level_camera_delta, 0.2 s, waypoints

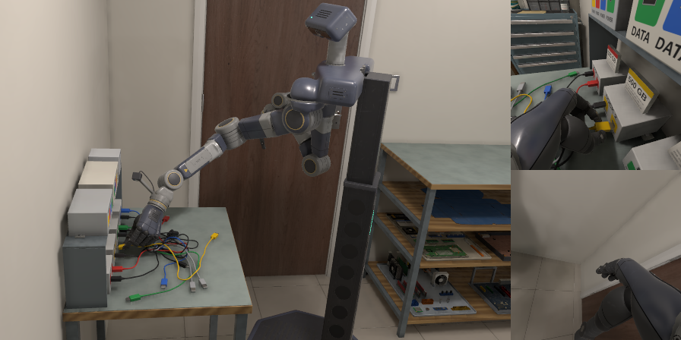R 34 700 2129, 0 100 0, -95 0 30, 96, tips 15 -12 123, 21 106 124, 4 106 125, -13 107 122, -28 104 102. L -327 795 1368, -58 80 -14, -23 0 97, 4, tips 15 -33 124, 17 -59 126, 7 -45 62, -10 -43 56, -22 -42 51. Base. Camera 834, 3 36 93, 100 -8 0

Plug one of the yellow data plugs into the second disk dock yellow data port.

R500500500 L505502501500500500496t504481493i502520492m500500500r500501500l500500500 B500500500
